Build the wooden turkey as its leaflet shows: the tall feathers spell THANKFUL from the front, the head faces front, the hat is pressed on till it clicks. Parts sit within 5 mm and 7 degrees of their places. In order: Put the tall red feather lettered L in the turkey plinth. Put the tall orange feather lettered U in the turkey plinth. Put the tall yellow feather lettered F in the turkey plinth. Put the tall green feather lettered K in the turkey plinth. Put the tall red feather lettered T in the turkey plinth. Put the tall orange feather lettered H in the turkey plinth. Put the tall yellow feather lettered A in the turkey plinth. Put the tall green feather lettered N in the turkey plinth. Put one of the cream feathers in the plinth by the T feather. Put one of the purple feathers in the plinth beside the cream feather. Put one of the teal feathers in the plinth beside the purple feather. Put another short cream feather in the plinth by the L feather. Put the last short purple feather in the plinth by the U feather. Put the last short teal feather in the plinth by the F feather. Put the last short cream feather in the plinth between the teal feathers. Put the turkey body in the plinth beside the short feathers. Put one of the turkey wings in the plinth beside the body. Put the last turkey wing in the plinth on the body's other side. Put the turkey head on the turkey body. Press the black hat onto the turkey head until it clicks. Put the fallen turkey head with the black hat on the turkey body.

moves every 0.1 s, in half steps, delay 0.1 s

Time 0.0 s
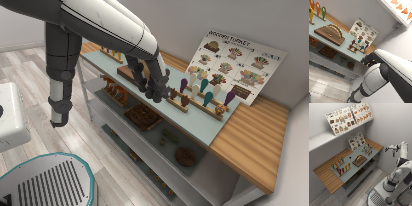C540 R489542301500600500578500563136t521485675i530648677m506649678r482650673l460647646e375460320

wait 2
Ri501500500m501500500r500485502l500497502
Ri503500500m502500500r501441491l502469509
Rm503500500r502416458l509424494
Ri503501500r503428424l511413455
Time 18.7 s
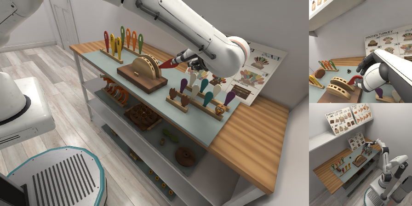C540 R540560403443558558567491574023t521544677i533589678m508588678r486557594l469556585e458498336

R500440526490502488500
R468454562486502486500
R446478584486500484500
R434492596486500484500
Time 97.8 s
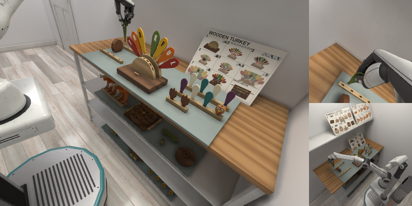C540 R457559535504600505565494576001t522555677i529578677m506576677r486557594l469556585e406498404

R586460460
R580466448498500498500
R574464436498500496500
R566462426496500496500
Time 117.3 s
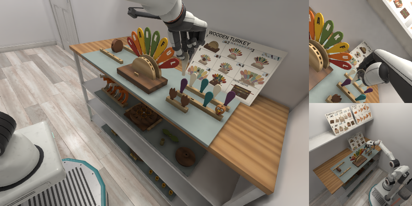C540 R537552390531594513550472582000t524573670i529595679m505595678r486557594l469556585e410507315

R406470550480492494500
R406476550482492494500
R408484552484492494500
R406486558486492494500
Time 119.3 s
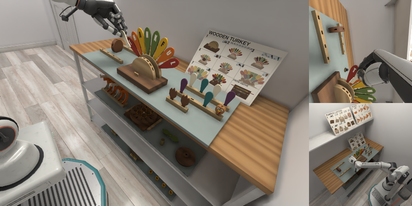C540 R464558451573567485535483592000t524573670i529595679m505595678r486557594l469556585e396507325

R520542488500500486500
R520530484500500494500
R512516488500502498500
hold
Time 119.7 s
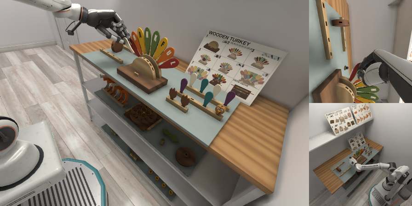C540 R468566449578560484534480592000t524573670i529595679m505595678r486557594l469556585e397507326

hold
hold
R502498496
hold
R502498496
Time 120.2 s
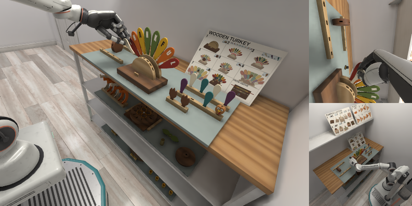C540 R468566449578560484535480592000t524573670i529595679m505595678r486557594l469556585e397507327

R504498496
R504498496
R502498496
hold
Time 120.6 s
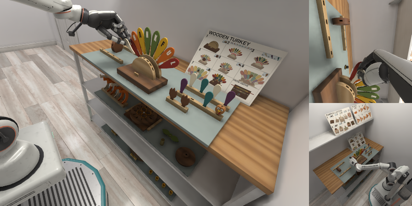C540 R469566449578560484535480592000t524573670i529595679m505595678r486557594l469556585e397507326

hold
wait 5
R504510488500502502500
R508520478502504504500
R510520478
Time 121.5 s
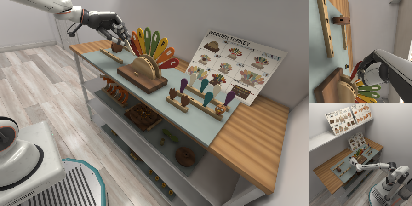C540 R469568447577561483536480591000t524573670i529595679m505595678r486557594l469556585e397507326

R512516482
R514514486
R512510488
R508506492
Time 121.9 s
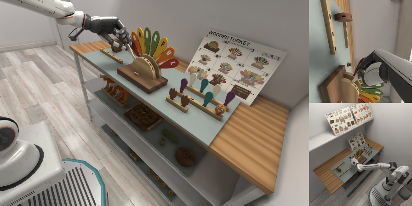C540 R472572444577562483536480591000t524573670i529595679m505594678r486557594l469556585e397506324

hold
hold
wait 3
R498498498
hold
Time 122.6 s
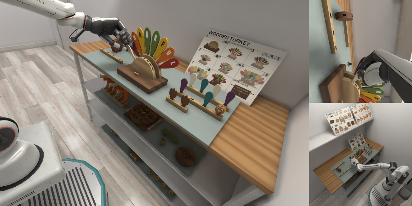C540 R473573444577562483537480591000t524573670i529595679m505594678r486557594l469556585e397506324

hold
hold
R508504494
R514510490
R516512490
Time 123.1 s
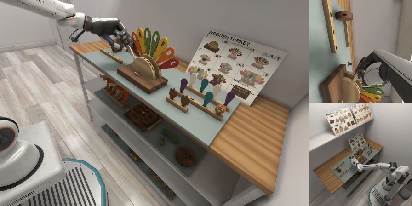C540 R473573443577562483537480591000t524573670i529595679m505594678r486557594l469556585e397506324

R512508490
R508504492
R504500496
hold
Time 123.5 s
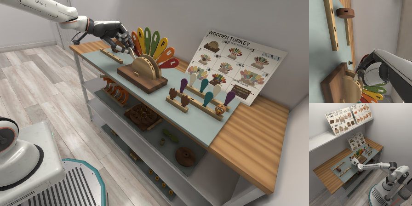C540 R475575442577562483537480591000t524573670i529595679m505594678r486557594l469556585e397506324

hold
Rt499495501i500507500m500506500
Rt498491502i500506500m500505499
Rt497488503m500505499
Rt499495502i500503500m500505500
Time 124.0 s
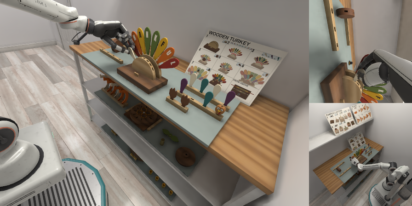C540 R475575442577562483537480591008t523570671i529599679m505598677r486557594l469556585e397506324

Rt501502500i500501500m500503501
Rt501506498i500499500m500503501
Rm500504502
Rm500504502
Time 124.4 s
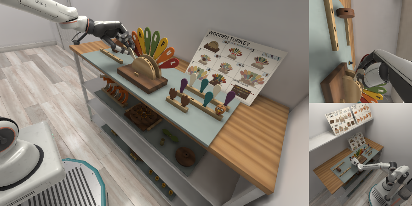C540 R475575442577562483537480591013t522567672i529601679m505601677r486557594l469556585e397506324

hold
Rt500501500m499504501
Rm499503500
Rm499502499
R498496500
R486486506m500502499
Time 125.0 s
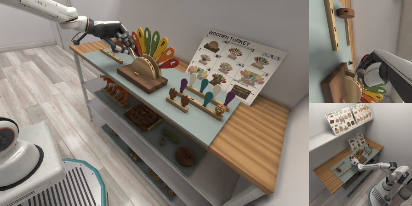C540 R475575442577562483536480591010t523570671i529600679m504602678r486557594l469556585e397506324

R474472510m501502499
R468456506502500504500m501500500
R474444494504500506500i500501499
R502440462510500510500
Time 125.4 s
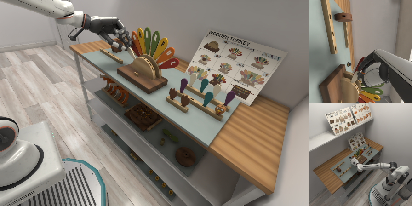C540 R470570444576562483536479591011t523570671i529600679m505603677r486557594l469556585e397506323

R534440434514500516500i500502499
R556444420516500518500
R560454422516500518500
R560462432516500518500
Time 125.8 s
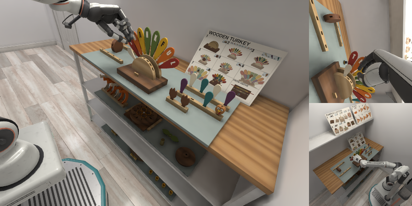C540 R475558433570571490538475589011t523570671i529602678m505603677r486557594l469556585e394505308

R558470442514500516500
R554476454512502512500
R550478458512502510500
R542484464510500510500
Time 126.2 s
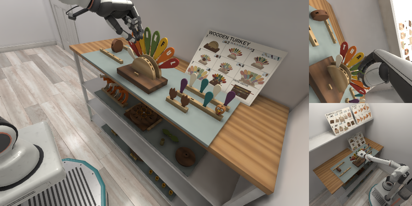C540 R487552421561579498541470586011t523570671i529602678m505603677r486557594l469556585e389506299

R542486466508500508500
R540488470508502508500
R536488472508502508500
R536488474508500508500
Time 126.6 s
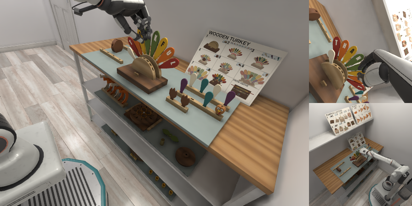C540 R497549413555584504544467584011t523570671i529602678m505603677r486557594l469556585e386506299

R536488474508500506500
R538490474506500506500
R536490474506500508500
R538490472508500508500
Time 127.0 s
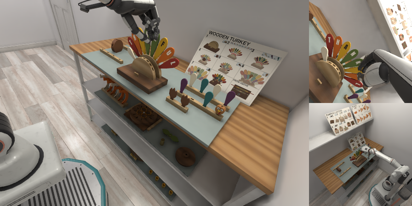C540 R505547408550586509545465582011t523570671i529602678m505603677r486557594l469556585e386506302

R540490472508502508500
R546490470510502508500
R552490470510500510500
R564490466512500512500
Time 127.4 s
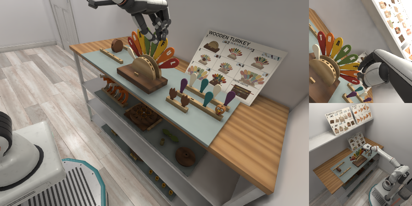C540 R513545402544589515548463580011t523570671i529602678m505603677r486557594l469556585e389505306

R576492462514500514500
R588496462514500516500
R596502464516500516500
R594526470516500514500
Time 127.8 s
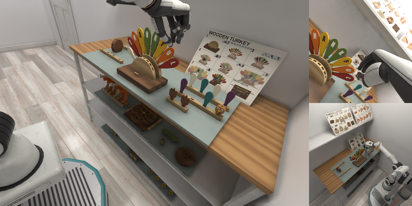C540 R528543396535591523551461577011t523570671i529602678m505603677r486557594l469556585e398505311

R582550476512502512500
R558572486508502508500
R532584492506500504500
R514586496
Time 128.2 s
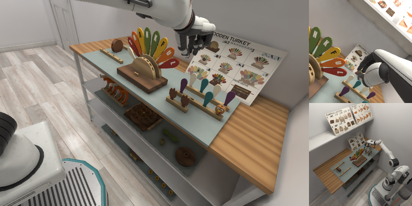C540 R546555391525591532555459573011t523570671i529602678m505603677r486557594l469556585e417508315

R504580498502502500500
R498562498
R498546498
R498522500
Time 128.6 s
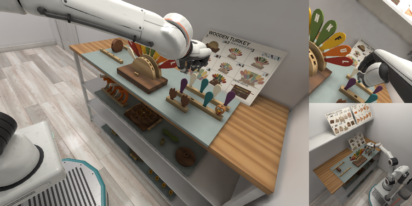C540 R547570391525591533555459572011t523570671i529602678m505603677r486557594l469556585e418509316

R498508500
hold
hold
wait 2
R496496500
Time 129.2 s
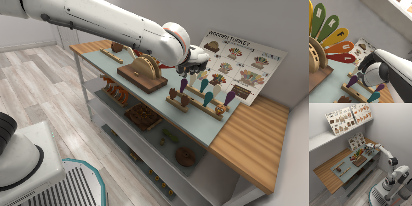C540 R547573391525591533555459572011t523570671i529602678m505603677r486557594l469556585e419509316

hold
hold
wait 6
R498512500
R498526500
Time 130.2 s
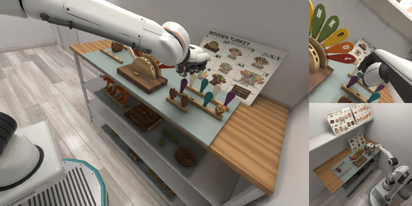C540 R547573391525591533555459572011t523570671i529602678m505603677r486557594l469556585e419509316

R498538498
R498540498
R498536498
R498528498
